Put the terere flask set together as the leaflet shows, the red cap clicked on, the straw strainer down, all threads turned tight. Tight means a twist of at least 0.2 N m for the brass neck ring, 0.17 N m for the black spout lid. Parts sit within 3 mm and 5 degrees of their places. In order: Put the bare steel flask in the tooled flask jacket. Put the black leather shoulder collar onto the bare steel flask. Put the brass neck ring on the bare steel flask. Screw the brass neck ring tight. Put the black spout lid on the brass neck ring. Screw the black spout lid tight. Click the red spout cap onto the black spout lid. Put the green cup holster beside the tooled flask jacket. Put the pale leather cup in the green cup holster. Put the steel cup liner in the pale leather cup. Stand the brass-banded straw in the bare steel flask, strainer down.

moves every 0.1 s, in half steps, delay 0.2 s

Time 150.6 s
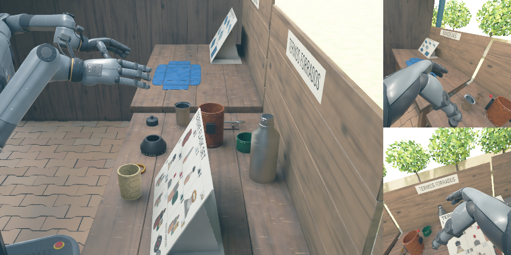C527 R456590498552551568585475453096t517487622i529606624m506607625r482607621e370618412 L422614625577559475460514409096t517513622i529394624m506393625r482393621e295588653

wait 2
Rr501490501
Rr504458495
Rr505437468
Rr504449449
Rr501477455
Rr500497477
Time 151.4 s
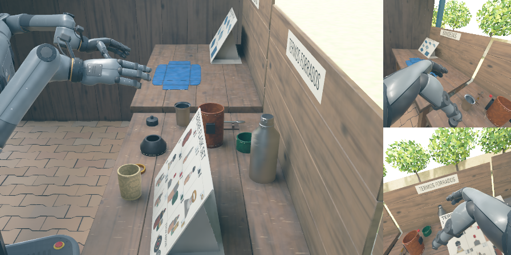C527 R456590498552551568585475453096t517487622i529606624m506607625r486563613e370618412 L422614625577559475460514409096t517513622i529394624m506393625r482393621e295588653

Rr500500492
hold
R524502518500504502500t500506502i499494501m500494500
R561504549502508506500t500511502i499489501m500488500
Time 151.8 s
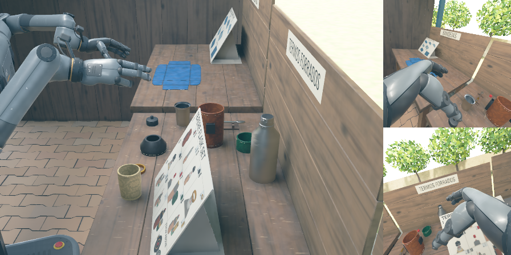C527 R456590498552551568585475453096t517487622i529606624m506607625r487540568e370618412 L422614625577559475460514409096t517513622i529394624m506393625r482393621e295588653

R575504557500512506500t500512502i499488501m500488500
R563502545500510504500t500512500i499488500m500488500
R547500533500508504500t500509499i499488500m500488500e544412519
R542498525502508504500t500509499i500496500m500494500e540428523
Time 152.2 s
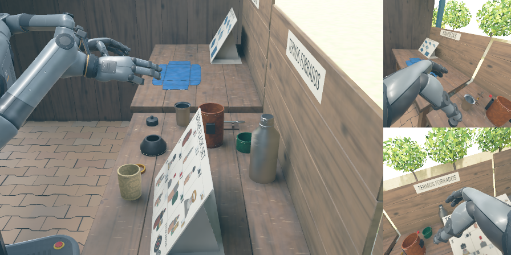C527 R466592506554553566583478449082t517497624i528595625m506596625r487540567e382602412 L422614625577559475460514409096t517513622i529394624m506393625r482393621e295588653

R548498521502510502500t500505500i500496500m500495500e551476527
R564500523502510504500t500505500e575528541
R577502533502510506500t500501500i500500499m500499500e587548556
R589502534502512508500t500504500i500498500m500498500e587540564
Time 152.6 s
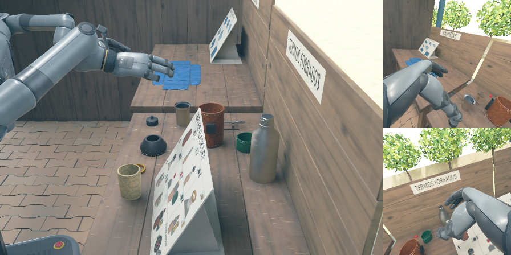C527 R476592512556554562580481444062t517508623i527586625m506586625r487540567e392589417 L422614625577559475460514409096t517513622i529394624m506393625r482393621e295588653

R601500528502514508500t499500500i500499500m500499500e581538572
R608500520502514506500
R610506516502514508500t500499500
R608516508504514508500
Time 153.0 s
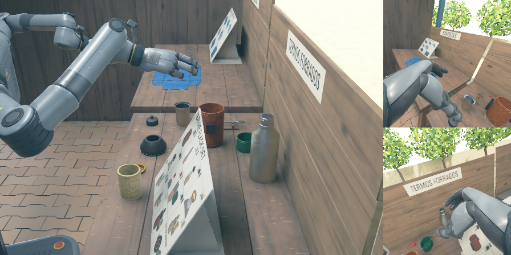C527 R496592519558557558576486437056t517511623i527583625m506584625r487540567e411598431 L422614625577559475460514409096t517513622i529394624m506393625r482393621e296588653

R602530498504516506500
R594548488504516506500
R586564480504516506500
R583574474504516506500
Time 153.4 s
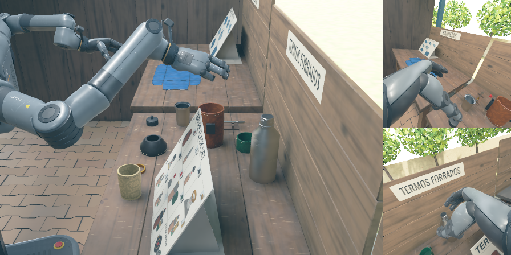C527 R519596521560560552570491429057t517510624i527583625m506584625r487540567e422601445 L422614625577559475460514409096t517513622i529394623m506393625r482393621e295588653

R581580470504514508500
R579584469506514508500e515504540
R577586471506516506500e519486546
R556562477504512504500e515482538
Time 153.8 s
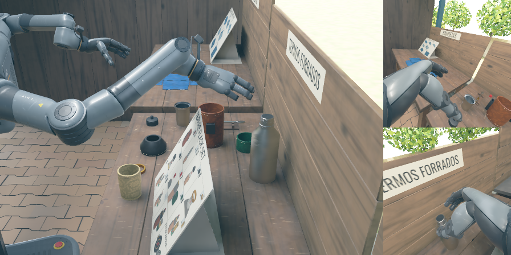C527 R537611516562563547563496422057t517510624i527583625m506584625r487540567e426604455 L422614625577559475460514409096t517513622i529394624m506393625r482393621e295588653

R526528487502506502500
hold
hold
hold
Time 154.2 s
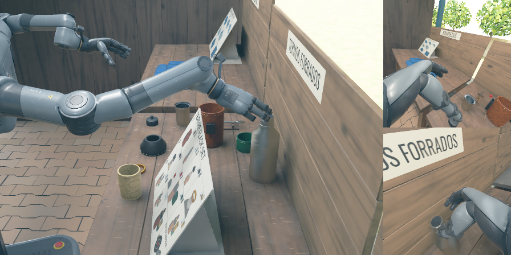C527 R548624512563564544557500418057t517510624i527583625m506584625r487540567e429601462 L422614625577559475460514409096t517513622i529394624m506393625r482393621e295588653

hold
hold
R500500498
hold
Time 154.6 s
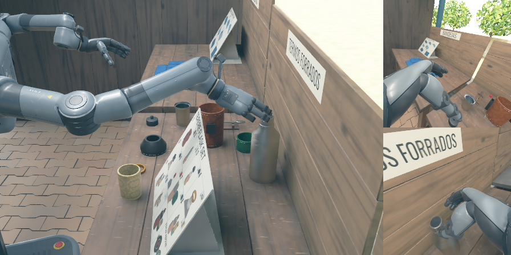C527 R548624512563564544557500418057t517510624i527583625m506584625r487540567e429602462 L422614625577559475460514409096t517513622i529394624m506393625r482393621e295588653

hold
R502500500
hold
R502504504
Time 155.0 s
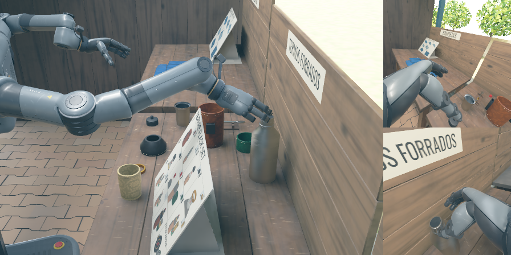C527 R548624511563564544556500417057t517510624i527583625m506584625r487540567e429602462 L422614625577559475460514409096t517513622i529394624m506393625r482393621e295588653

R508516514498500500500e506494518
R516530524e509492534
R519532526498500500500e511490542
R522532524e509486544
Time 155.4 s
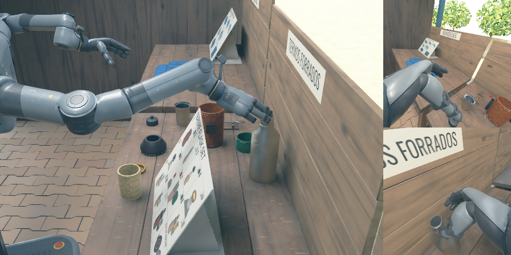C527 R549626512563564543557500418057t517510624i527583625m506584625r487540567e429601464 L422614624577559475460514409096t517513622i529394624m506393625r482393621e295588653

R524526520e507488548
R522522514500500500500e507490550
R514512508
hold
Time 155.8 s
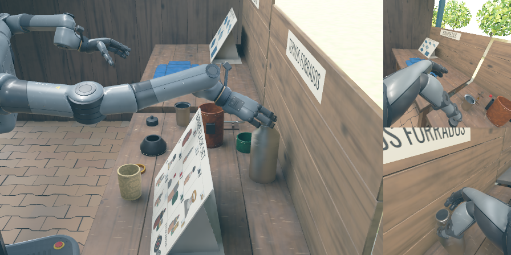C527 R554632518563565543557499418057t517510624i527583625m506584625r487540567e432599474 L422614625577559475460514409096t517513622i529394624m506393625r482393621e295588653

hold
R498500498t500503500i500497500m500497500
Rt500505500i500495500m500495500
Rt500505500i500495500m500495500
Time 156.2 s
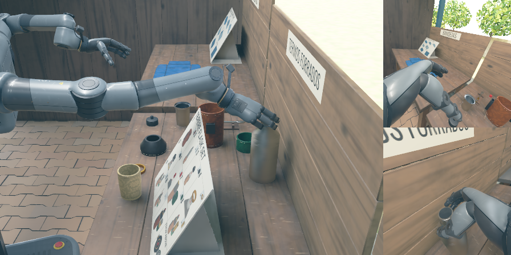C527 R556634519563565543557499418057t517510624i527583625m506584625r487540567e432598478 L422614625577559475460514409096t517513622i529394623m506393625r482393621e295588653

Rt500504500i500495500m500495500
Rt500504500i500495500m500495500
Rt500504500i500495500m500499500
Rt500504500i500495500m500501500
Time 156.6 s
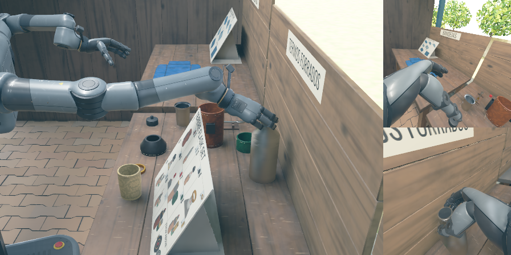C527 R556634519563565543557499418047t517515624i526578625m506579625r487540567e432598478 L422614625577559475460514409096t517513622i529394624m506393625r482393621e295588653

Rt500504500i500499500
Rt500504500i500501500
Rt500505499i500496499m500496499
Rt501516497i499488498m500490498r500500498
Rt502527492i499482496m500485496r500500497
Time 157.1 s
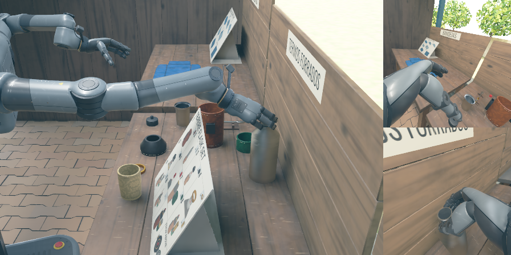C527 R556634518563565543557499418040t517520624i526575625m506579625r487540567e432598478 L422614625577559475460514409096t517513622i529394623m506393625r482393621e295588653

Rt503530491i499482496m500485496r500500497
Rt504531490i498481495m500486496r500500497
Rr500500497
Rr500500497
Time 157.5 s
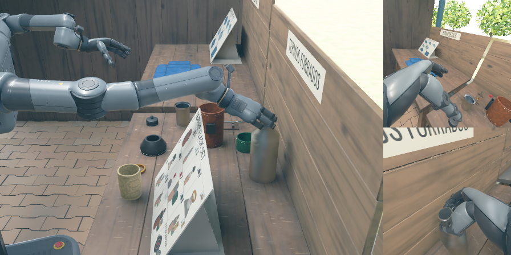C527 R556634519563565543557499418035t516522623i526573625m506574624r487540564e432598478 L422614625577559475460514409096t517513622i529394624m506393625r482393621e295588653

Rr500500497
R500494500
R498470502r500501497
R496440506500498500500
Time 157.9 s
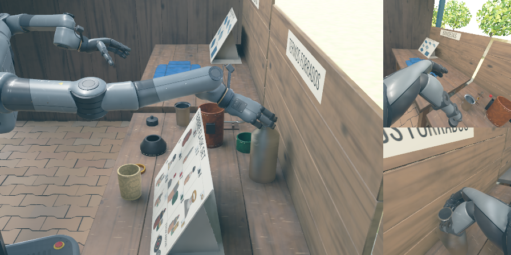C527 R556634519563565543557499418035t516523623i526573625m506575624r487540561e432598478 L422614625577559475460514409096t517513622i529394624m506393625r482393621e295588653

R486410518500492500500
R475394528502488500500r500501499
R469388535502486498500
R469390539500484498500
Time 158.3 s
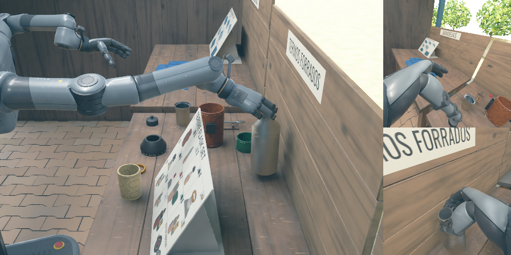C527 R555624520562565544559499419035t515523623i526573625m506575624r487541558e432594476 L422614625577559475460514409096t517513622i529394624m506393625r482393621e295588653

R469392541500484500500t506531490r500501499
R469394539500484500500
R465402545500484500500
R459416553500484500500
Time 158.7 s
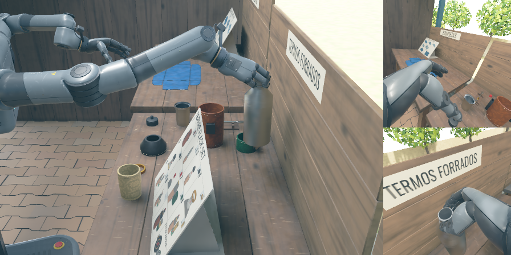C527 R549601529557565550567499426035t515522623i526573625m506575624r487542557e431586474 L422614625577559475460514409096t517513622i529394624m506393625r482393621e295588653

R453438565500482500500
R447458575500484500500
R440478585502484500500
R434490589502484500500e504506514
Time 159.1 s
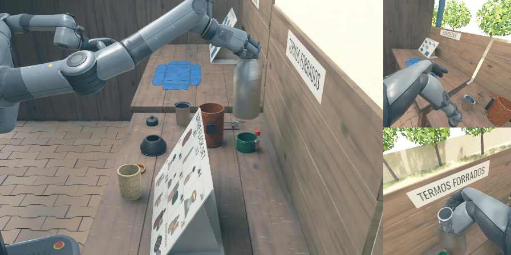C527 R540584541550565557575499434035t516522623i526573625m506574624r486542556e431579476 L422614625577559475460514409096t517513622i529394624m506393625r482393621e295588653

R434496591500484500500
R434500591500484500500
R438508585500484500500
R445526575500484500500
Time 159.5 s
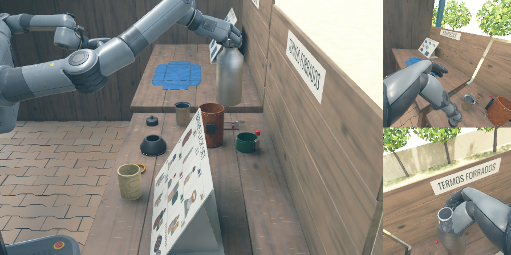C527 R527581560543565562583500444035t516522623i526573625m506574624r486542556e431579479 L422614625577559475460514409096t517513622i529394624m506393625r482393621e295588653

R461556553500486500500
R477574532500486500500
R492550512
hold
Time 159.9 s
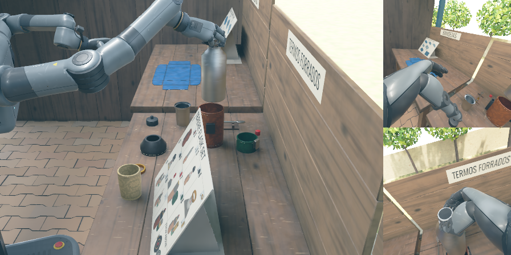C527 R515588577536565567588500453035t517522623i526573625m506574624r486542556e431582482 L422614625577559475460514409096t517513622i529394624m506393625r482393621e295588653

hold
hold
hold
R498498498
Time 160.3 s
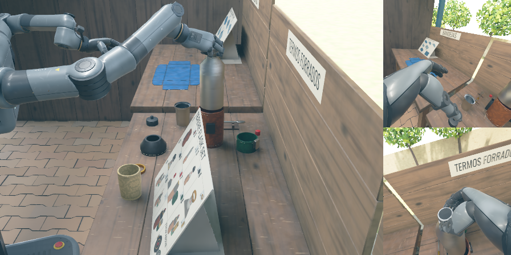C527 R514595578533565568590500456035t517522623i526573625m506574624r486542556e432585481 L422614625577559475460514409096t517513622i529394623m506393625r482393621e295588653

R498496498
hold
hold
R496494500
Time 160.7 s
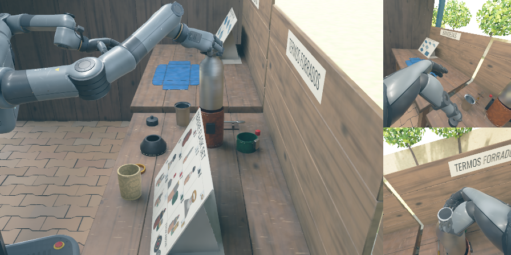C527 R514595578533565568590500456035t517522623i526573625m506574624r486542556e432585481 L422614625577559475460514409096t517513622i529394624m506393625r482393621e295588653

hold
hold
R498498494
R498502486
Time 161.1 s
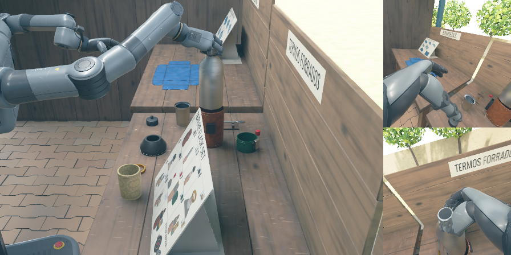C527 R514595578533565568590500456035t517522623i526573625m506574624r486542556e432585481 L422614625577559475460514409096t517513622i529394624m506393625r482393621e295588653

R498508486
R498514490
R500526496t506531489i498481495
R500536502498500500500
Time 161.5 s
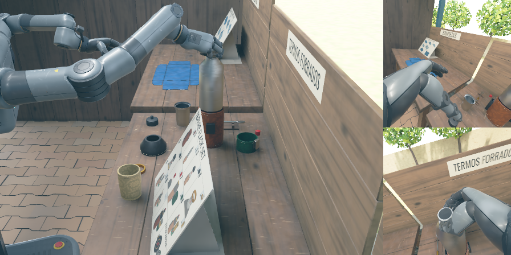C527 R514596577533565568590500457035t517522623i526573625m506574624r486542556e432586479 L422614625577559475460514409096t517513622i529394623m506393625r482393621e295588653

R498544506496500500500
R498550508
R498554506498500500500
R498554504498500500500
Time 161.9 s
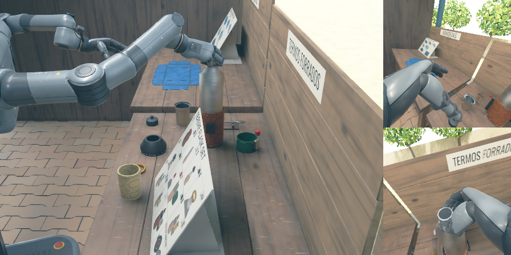C527 R514605577533567567590499457035t517522623i526573625m506574624r486542556e432589479 L422614625577559475460514409096t517513622i529394624m506393625r482393621e295588653

R498558504498500500500
R498560502e500530500
R498562500e498534498 Le500500500
R500560498
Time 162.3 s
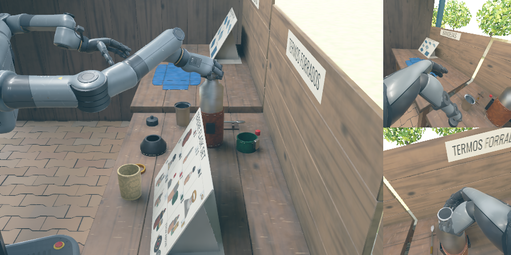C527 R514618578533568566590498457035t517522623i526573625m506574624r486542556e432593479 L422614625577559475460514409096t517513622i529394623m506393625r482393621e295588653

R500548498
R498538498
R498518498
hold
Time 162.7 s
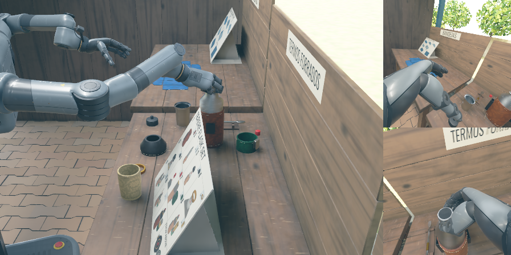C527 R514631578533568566590498457035t518523623i526573625m506574624r486542556e432600479 L422614625577559475460514409096t517513622i529394623m506393625r482393621e295588653

R498498498
hold
Rt504529490m500488496
R498500500500500500500t502515497i499491499m500494499
Rt500499500i500501500m500500501
Rm500501500
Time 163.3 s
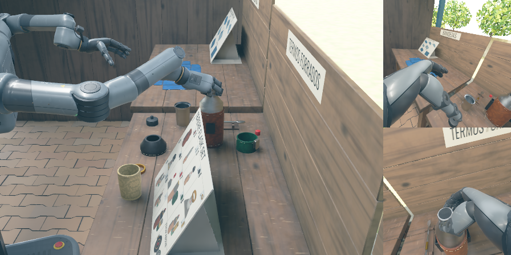C527 R514633578533567566590498457035t518522623i526573625m506574624r486542556e432601479 L422614625577559475460514409096t517513622i529394623m506393625r482393621e295588653

Rt500499500i500502500m500502500
Rt500499500i500502500m500503500
Rt501498500i500503500m500504500
Rt500491500i501507500m500507500r500499504
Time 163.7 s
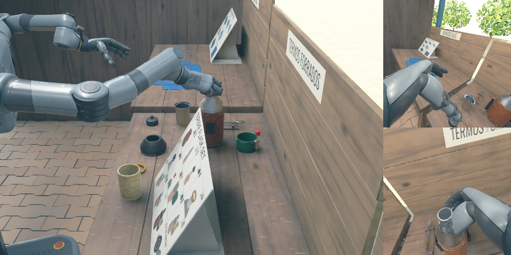C527 R514633578533567566590498457039t517520624i526575625m506575624r486542556e432601479 L422614625577559475460514409096t517513622i529394623m506393625r482393621e295588653

Ri500505500m500505500r500499505
Rt499495500m500501500r500500506
Rt500499500m500499500r500499506
R494486490t500501500
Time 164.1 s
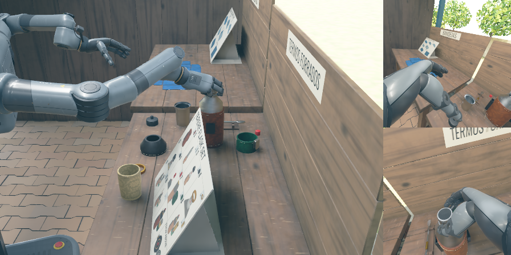C527 R514633578533567566590498457052t517513624i527581625m506582625r487541560e432601479 L422614625577559475460514409096t517513622i529394623m506393625r482393621e295588653

R487466472r500499503
R479454460
R477452456r500500501
R483464470
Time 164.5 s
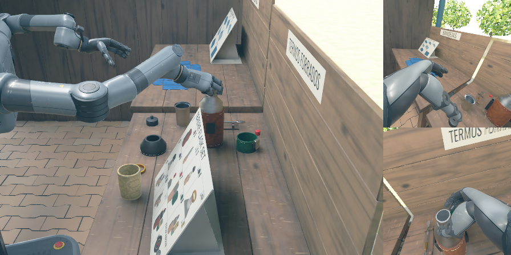C527 R513629576533567566590498457052t517512624i527581625m506581625r487540566e432600476 L422614625577559475460514409096t517513622i529394623m506393625r482393621e295588653

R494484488
hold
hold
hold
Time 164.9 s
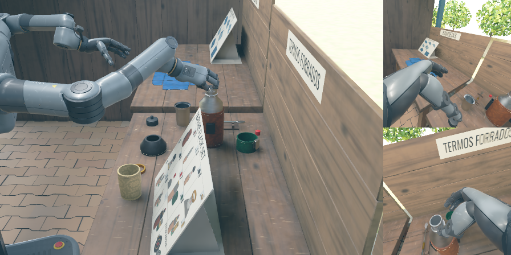C527 R509622569533567566590498457052t517512624i527581625m506581625r487540566e431596468 L422614624577559475460514409096t517513622i529394623m506393625r482393621e295588653

R498498498
hold
Rt499493501i501509499m500504500r500500502
Rt499477499i503526495m500519498r500503518
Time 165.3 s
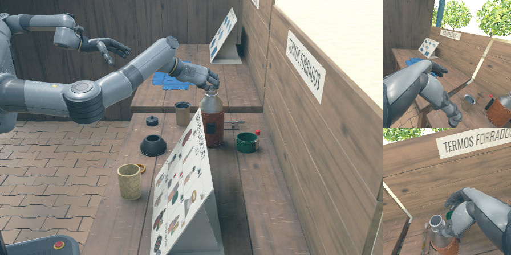C527 R509622569533567566590498457052t517512624i527581625m506581625r487540566e431596468 L422614625577559475460514409096t517513622i529394623m506393625r482393621e295588653

Rt500464492i504539487m500534492r498530543
Rt501463486i504536484m500540486r495566542
Rt501473485i503524486r493580519
Rm500516491
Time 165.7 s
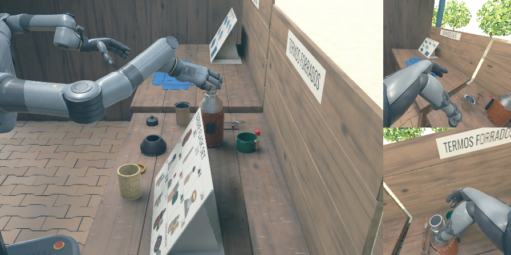C527 R509622569533567566590498457096t516490623i529606620m506599622r487545589e431596468 L422614625577559475460514409096t517513622i529394623m506393625r482393621e295588653

Rm500508495
Ri500501499r499512493
Rm500502498
hold
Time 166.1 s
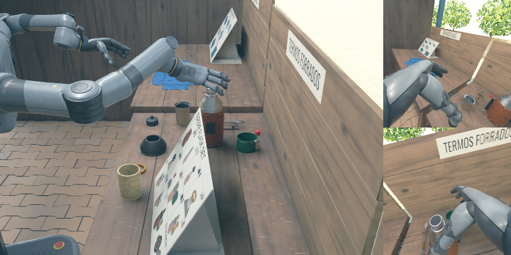C527 R509622569533567566590498457096t519478617i532630606m506629609r480623609e431596468 L422614625577559475460514409096t517513622i529394624m506393625r482393621e295588653

Rt500497496
Rt500498497
hold
R490506500496498500500t500502501i500497503m500497503r500497503
R456532497482488506500t500507507i499491508m500491508r501492507
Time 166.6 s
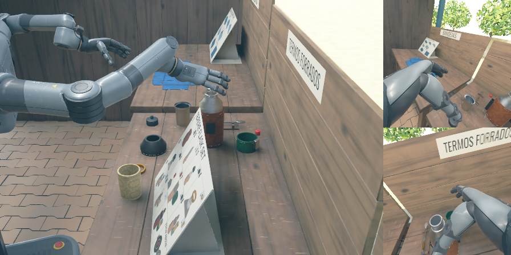C527 R509622569533567566590498457096t517463607i532630606m506631607r480630604e431596468 L422614625577559475460514409096t517513622i529394623m506393625r482393621e295588653

R420558494470476509500t500512510i499488510m500488510r501488510
R402570492464472511500i499487509m500488509r501488509
R400572490462472511500t500511506i499494505m500495504r501495504
R402574492462472511500t500507503i499495503m500495503r501495503
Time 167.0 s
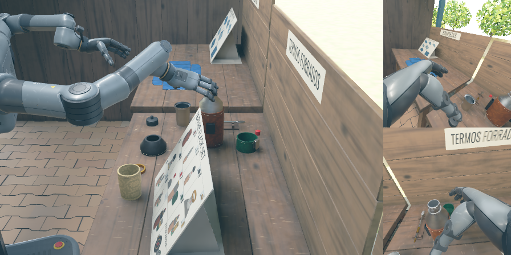C527 R497631568523578558595497468096t517472614i531620615m506621616r481621612e430597465 L422614625577559475460514409096t517513622i529394623m506393625r482393621e295588653

R404576494462472511500t499500500i500498501m500499500r500496502
R406580494460472509500t499506503i500492503m500495502
R410584496460472505500t500497498i500499501m500498502
R414588496460474503500t500499498
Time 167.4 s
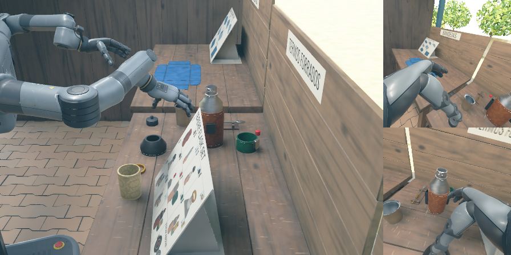C527 R476648565507593537599498488096t517479618i530614619m506616619r481614617e429597462 L422614625577559475460514409096t517513622i529394623m506393625r482393621e295588653

R424584497464476503500t500504501i500501500m500500499
R456550499478484502500t500502501i500500499m500500499
R486516500i500500499m500501500
Ri500501500m500500501
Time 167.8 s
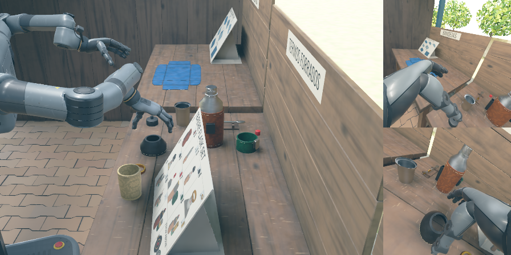C527 R458666564500599511600499508096t517481619i530612620m506613620r481613617e430600467 L422614625577559475460514409096t517513622i529394623m506393625r482393621e295588653

Rt500499499
R502504500
R502522502
R502538504
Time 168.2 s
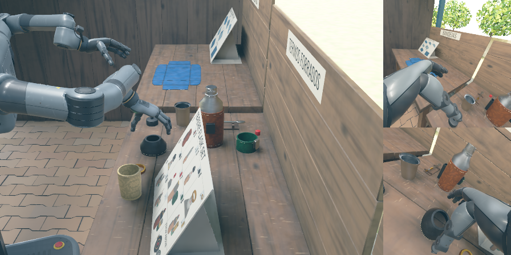C527 R458666564500600510600499509096t517481619i530613620m506614621r481613617e430600468 L422614625577559475460514409096t517513622i529394624m506393625r482393621e295588653

R502544506500502500500
R502542506
R502540504
R500538504
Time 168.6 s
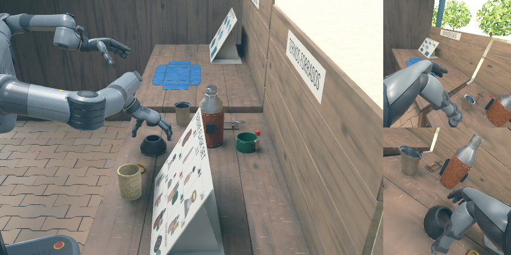C527 R458674565500600510600499508096t517481618i530613620m506613621r481613617e430603470 L422614625577559475460514409096t517513622i529394623m506393625r482393621e295588653

R500536504
R500532504
R500520502
hold
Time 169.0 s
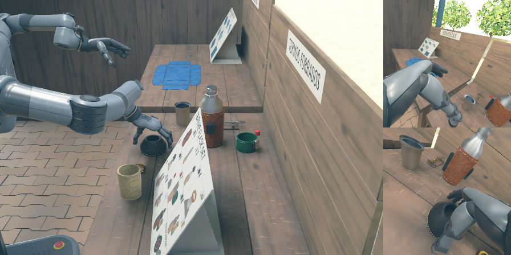C527 R458682566500600510600499508096t517481618i530613620m506613621r481613617e430607472 L422614625577559475460514409096t517513622i529394623m506393625r482393621e295588653

hold
Rt500502502i499494503m500496502r500498502
Rt500504503i499493504m500495503r500496503
Rt500505503i499493503m500495503
Rt500508503i499494502m500495502r501494502
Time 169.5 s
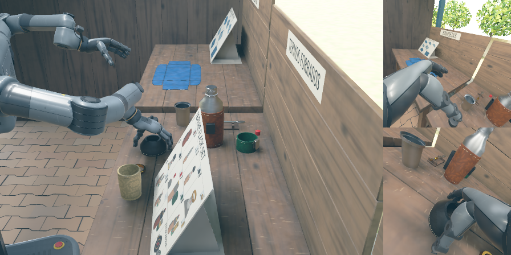C527 R458684566500600510600499508096t517481619i530610622m506611622r481612618e430608473 L422614625577559475460514409096t517513622i529394623m506393625r482393621e295588653

Rt500507503m500494501r501494501
Ri500503499m500495500
Rt501500500m500495500r500495500
Rm500495500r501494500
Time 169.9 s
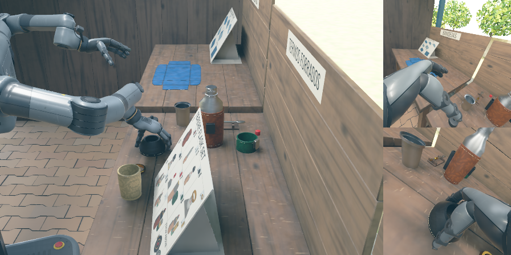C527 R458684566500600510600499508096t517487622i529601625m506606625r482606621e430608473 L422614625577559475460514409096t517513622i529394623m506393625r482393621e295588653

Rt500510503i500497501m500498500r501494500
Rt500525505i499489503m500495501
Rt500537505i499483504m500492501
Rt500537504i499482504m500488501r500496501
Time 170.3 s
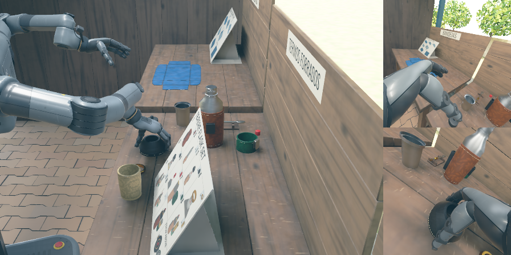C527 R458684566500600510600499508096t517488622i529602625m506603624r483598621e430608473 L422614625577559475460514409096t517513622i529394623m506393625r482393621e295588653

Ri499481504m500486501r501493501
Rt501534503
hold
Rt502535503i499482503
